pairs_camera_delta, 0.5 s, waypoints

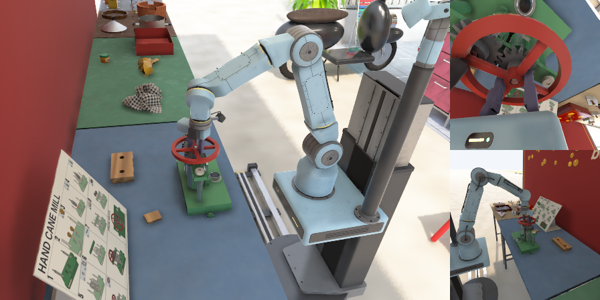R -83 -2 1152, -6 83 56, 86 33 -40, 32. Base. Camera 1650, 5 -82 -57

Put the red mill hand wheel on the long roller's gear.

position x=+0 y=+2 z=+1 grip=+10 | base forward=+0 left=+0 turn_left=+0.0
